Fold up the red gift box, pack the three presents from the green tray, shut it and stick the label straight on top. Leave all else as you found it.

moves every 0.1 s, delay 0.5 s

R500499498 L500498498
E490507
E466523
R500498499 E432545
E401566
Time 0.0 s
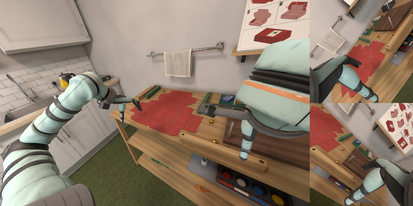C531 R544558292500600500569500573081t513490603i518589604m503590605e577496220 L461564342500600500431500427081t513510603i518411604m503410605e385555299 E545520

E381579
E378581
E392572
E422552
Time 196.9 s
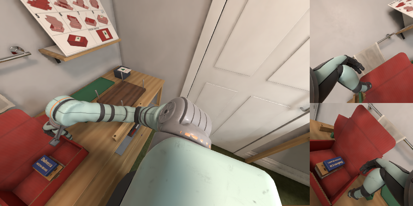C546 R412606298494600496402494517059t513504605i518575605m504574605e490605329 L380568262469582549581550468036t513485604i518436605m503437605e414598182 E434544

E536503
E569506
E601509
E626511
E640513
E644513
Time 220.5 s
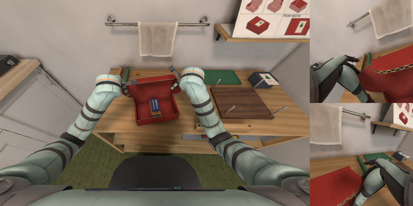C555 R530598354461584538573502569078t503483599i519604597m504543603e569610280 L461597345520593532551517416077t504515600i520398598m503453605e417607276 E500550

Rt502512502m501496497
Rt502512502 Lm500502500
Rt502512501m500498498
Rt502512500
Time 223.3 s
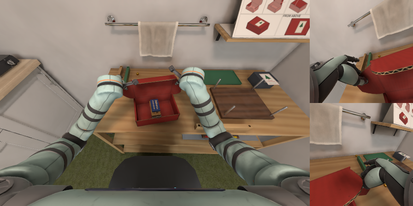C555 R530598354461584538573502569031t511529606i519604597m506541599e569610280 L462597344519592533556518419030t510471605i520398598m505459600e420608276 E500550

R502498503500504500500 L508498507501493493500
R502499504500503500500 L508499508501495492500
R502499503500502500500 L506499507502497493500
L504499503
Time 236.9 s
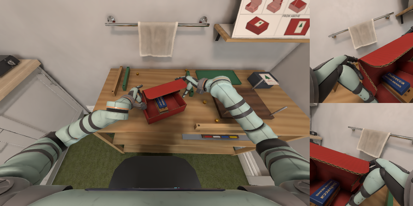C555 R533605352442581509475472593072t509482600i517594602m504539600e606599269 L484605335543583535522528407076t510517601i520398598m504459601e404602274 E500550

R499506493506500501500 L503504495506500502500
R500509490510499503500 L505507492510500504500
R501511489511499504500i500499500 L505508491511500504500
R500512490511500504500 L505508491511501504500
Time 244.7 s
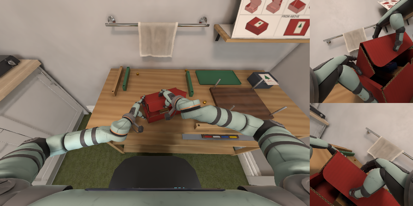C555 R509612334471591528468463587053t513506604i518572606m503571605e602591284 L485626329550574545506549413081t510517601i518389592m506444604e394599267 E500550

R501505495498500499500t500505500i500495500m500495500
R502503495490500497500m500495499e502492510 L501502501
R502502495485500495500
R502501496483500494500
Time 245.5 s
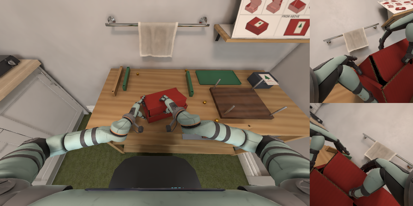C555 R511620329468587538470453583054t513507605i518573606m503575605e604597275 L485626329550574545506549413081t510517601i518389592m506444603e394599267 E500550

R500504499486500495500m500497500 L495490498
R500504499488500496500t500499500 L488485495
R500504498491500497500m500497500 L482483492
R500504498494500498500m500496500 L480483491
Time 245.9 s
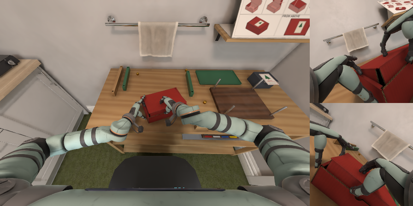C555 R512621328475595518467475591049t513511605i518570605m503575605e602593281 L485626329550574545506549413081t510517601i518389592m506444603e394599267 E500550

R500504498496500498500 L485487493e485484495
R500502499 L493494497e493491500
hold
Rm499497501 L501499500
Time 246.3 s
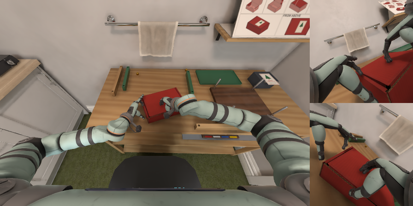C555 R512623327482598497466497594056t513506604i518574605m504575605e600588287 L482622328550574545506548413081t510517601i518389592m506444604e391597265 E500550

hold
R502491499t500507500i500495500m499494501 L499488499t503489504i499527514m497493501
R504470499500500500500t500511500i500489500m500489501 L497469499500501500500t503483504i499532514
R512459500503501501500t500506500i500497500m500499500 L497462500500503501500t502484503i500529511
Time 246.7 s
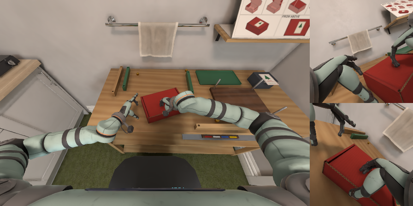C555 R512624327485599491466503594056t513506604i518574605m504574604e599587289 L476618326550574545506548413081t510517601i518389592m506444604e385591263 E500550

R525463502506503501500t501518498i500489499m501496499 L497469502499506503500t501488501i500514502e489467514
R538471503509504501500t500502500i500497500m500497500 L498480505498510505500t500489500i500509500m500499500
R546477504511505500500t500506499i500494499m500495499 L498491507497513506500t500488500i500510500
R549481504512505500500t501517495i500486497m500490498 L498498509497515507500t500488500i500511500
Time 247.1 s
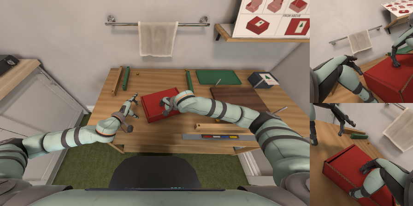C555 R512623327485599491466503594053t513506604i518573605m503571605e599586289 L476615326550574545506548413081t510515601i518393595m506443604e384590263 E500550

R550481505513505501500t500499500i500499500m500499500 L497500509497516507500t500490500i500510500
R550482505513505501500t500494501i500503501 L497500509497516507500t500496500i500501500m500501500
R549482504513505500500 L497499509497516507500t501485498i500508499m500505499
R550482505513506500500 L497499509496515507500t500500499i500502500m500501500
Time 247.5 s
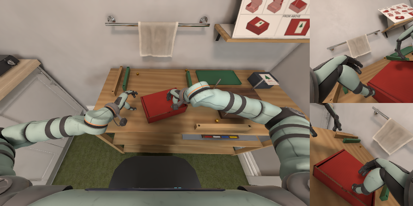C555 R522608328484599500470495595031t513520604i518562605m504565605e609577287 L474603327551577538496547412055t513498605i518423606m503438605e380577268 E500550

R550484506513506501500 L497500509496515507500t501487497i500512498m500504499
R550489506512505500500 L498500509496516507500t499505501i500499500m500497501
R550495508511505500500e509472466 L499499509497516507500i500499500
R551500510511505500500e505484471 L499499509497516507500
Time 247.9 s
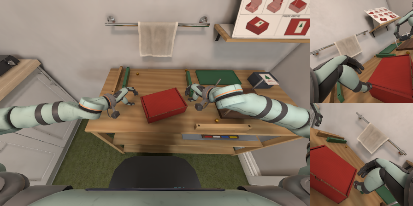C555 R544600332483596520477476594024t513523603i518558605m503561605e625568270 L473604331550584523471541414037t513486605i518434606m503437605e377563273 E500550

R551503510511505499500e503499474 L499500509497515507500
R551504510511505499500e502513475 L497499511497515508500i500499500
R551505510511505499500e500525478 L496498510497515509500
R551505510511505499500e498533480 L496498509497515509500
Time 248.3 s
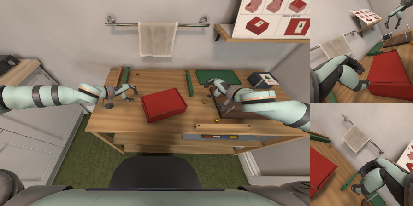C555 R566593335485591539485458590033t513516604i518562605m503562605e634555251 L472604334544590506447532421024t513477603i518442605m503440605e380546280 E500550

R551504510511505499500e496537483 L497500508497516508500e539485515
R550504510511505499500 L497500508497516508500e530495512
R549504511511505499500 L496501508496515508500e526502512
R549504511511505498500 L497500506497511506500e519503509
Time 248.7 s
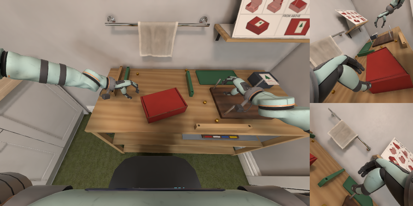C555 R588594341488583555491444583033t513516604i518562605m503562605e636552238 L471605339535593493427523435034t512484605i518438605m503437606e397521292 E500550

R550504511511505498500 L499500502499505503500
R538503508508504499500
R516501503504503500500
R502498500 L498498499500500499500
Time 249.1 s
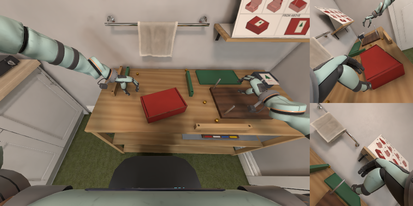C555 R611596347493573568495432573033t513516604i518562605m503562605e634566230 L469605343520596482412510454034t512484605i518437605m503437606e414513299 E500550

hold
R498497499
hold
hold
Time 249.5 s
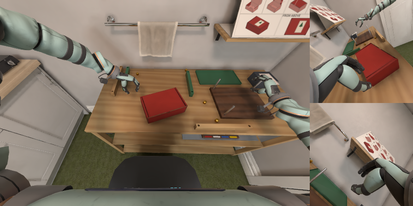C555 R632598352498563578498422563033t513516604i518562605m503562605e628583231 L468605344513597478407504463034t512484605i518437605m503437606e419513301 E500550

R498498499 L499499499
hold
L498499499
hold
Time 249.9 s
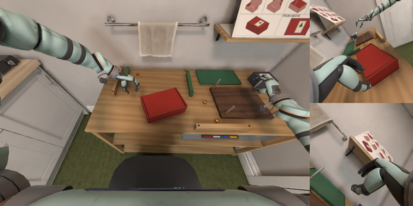C555 R633598352499562578499422562033t513516604i518562605m503562605e628584231 L468605345514597478407504463034t512484605i518437605m503437606e419514301 E500550

hold
hold
B500494500
B501483500
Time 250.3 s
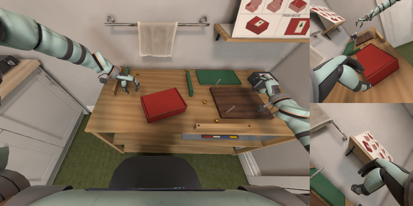C555 R633598352499562578500422562033t513516604i518562605m503562605e627584231 L468605345513597478407504463034t512484605i518437605m503437606e418514301 E500550

B502472500
L506498499 B503462500
B504452500
B504444500
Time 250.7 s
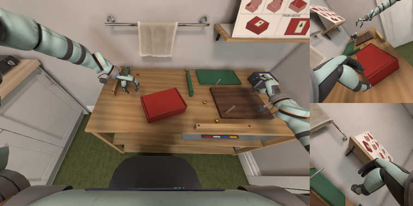C555 R633598352499562578499422562033t513516604i518562605m503562605e628584231 L468605345514597478407505463034t512484605i518437605m503437606e418514301 E500550

B504439500
B504437500
B505436500
B505437500
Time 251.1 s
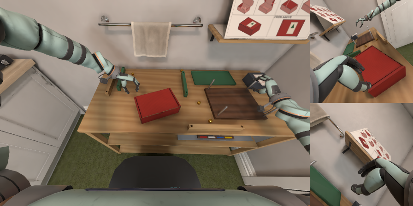C555 R633598352499562578499422562033t513516604i518562605m503562605e627585231 L469606345514596478407505463034t512484605i518437605m503437606e418514301 E500550

B504441500
B504447500
B503454499
B502464499
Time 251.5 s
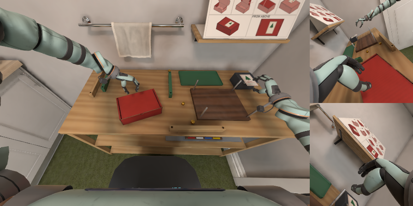C555 R633598352499562578500422562033t513516604i518562605m503562605e624584231 L468605344513597478407504463034t512484605i518437605m503437606e415514300 E500550

B502475500
B502486500
hold
hold
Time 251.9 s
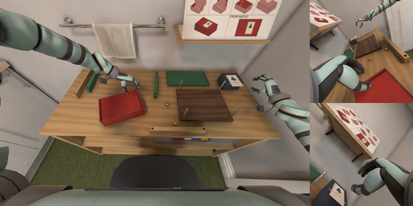C555 R632599352499562578500422562033t513516604i518562605m503562605e624584231 L467605344513597478407504463034t512484605i518437605m503437606e414514300 E500550

R498497499
hold
hold
hold
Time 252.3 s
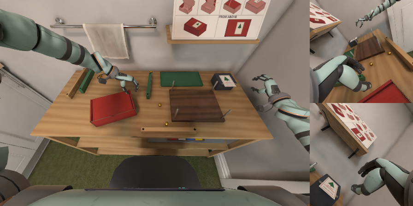C555 R631599352499562578500422562033t513516604i518562605m503562605e626584231 L467605344513597478407504463034t512484605i518437605m503437606e416514301 E500550

hold
hold
hold
R497516509
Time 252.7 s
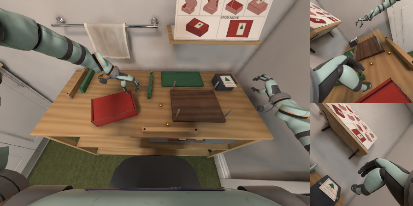C555 R633598352499562578499422562033t513516604i518562605m503562605e628584231 L468606344514597478407505463034t512484605i518437605m503437606e419514301 E500550

R495535519500499500500
R493542523
R493541523
R493535521501499499500
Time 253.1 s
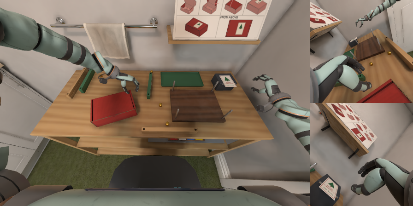C555 R632598352499562578500422562033t513516604i518562605m503562605e627584231 L468605344514597478407504463034t512484605i518437605m503437606e418514301 E500550

R493527520
R494517520
R495508519
R497502519
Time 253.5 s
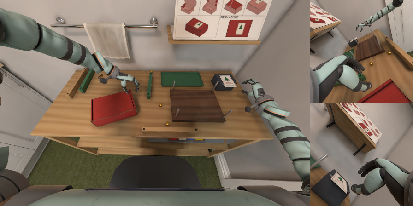C555 R631614361498562579499421562033t513516604i518562605m503562605e621595239 L468605345513597478407504463034t512484605i518437605m503437606e418514301 E500550

R497500518
R498499510
R499498502
hold
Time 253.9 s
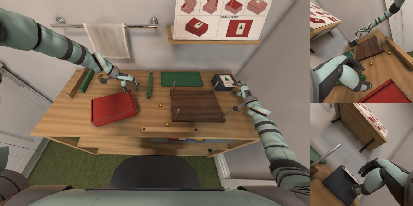C555 R628625370498561579498421561033t513516604i518562605m503562605e611603252 L468605344514597478407504463034t512484605i518437605m503437606e418514301 E500550

hold
hold
Rt500503500i500497500m500498500
Rt500505500i500494500m500495500
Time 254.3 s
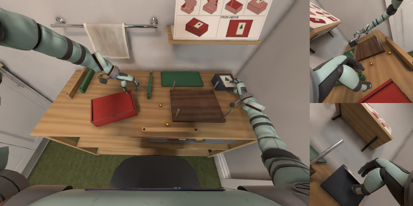C555 R627626376498561579498421561033t513516604i518562605m503562605e608602260 L468606344514597478407504463034t512484605i518437605m503437606e418514300 E500550

hold
Rt500504500i500494500m500495500
Rt500503500i500494500m500495500
Rt500503500i500494500m500495500
Rt500503500i500494500m500495500
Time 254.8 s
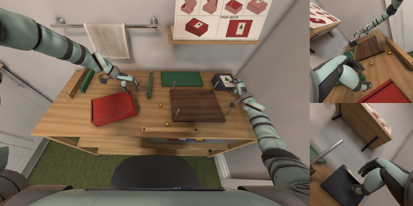C555 R627626376498561579498421561033t513517604i518562605m503562605e608602260 L468605344514597478407504463034t512484605i518437605m503437606e418514301 E500550

Rt499504500i500494500m500495500
Ri500494500m500495500
Rt500504500i500494500m500495500
Rt500504500i500494499m500495500
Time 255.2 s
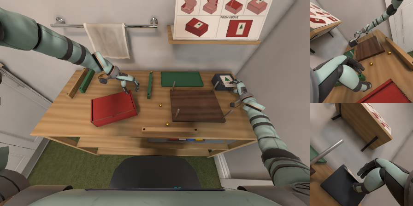C555 R627626376498561579498421561020t513522604i518554606m503555605e608602260 L468605344514597478407504463034t512484605i518437605m503437606e418514301 E500550

Rt500504500m500495500
Rt500504500i500498499m500495500
Rt500505500i500499500m500496500
Rt500503499i500497499m500500499
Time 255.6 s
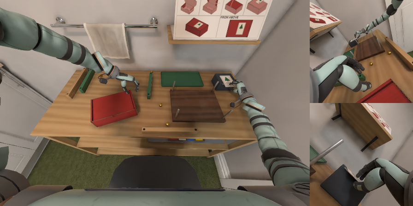C555 R627626376498561579498421561011t513525604i518548606m503550605e608602260 L468605344514597478407504463034t512484605i518437605m503437606e418514300 E500550

Rt501508497i499494498m500499498
Rt501511496i499492497m500497498
hold
hold
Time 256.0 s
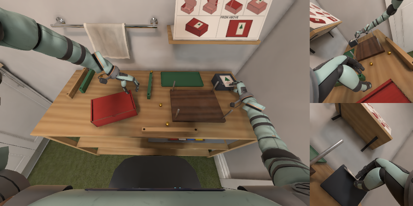C555 R627626376498561579498421561004t513528605i518544605m503545605e608602260 L468605344514597478407504463034t512484605i518437605m503437606e418514301 E500550

hold
Rt501508497
hold
R499497500
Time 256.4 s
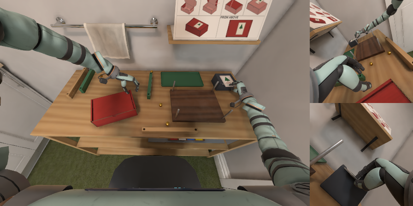C555 R627626377498561579498421561002t513530604i518543605m503544605e608602260 L468605344514597478407504463034t512484605i518437605m503437606e418514301 E500550

R500487501499500500500
R501475502
R501464502i499492497m500498499
R500456501
R499451501500500501500
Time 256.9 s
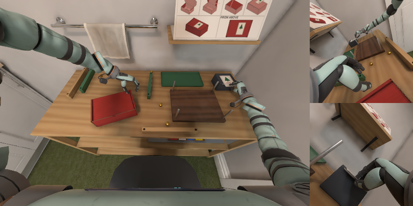C555 R627625377498561579498421561000t513531604i518543605m503544605e608602260 L468605344514597478407504463034t512484605i518437605m503437606e419514301 E500550

R499451501
R499468500i500494497
R499488500
hold
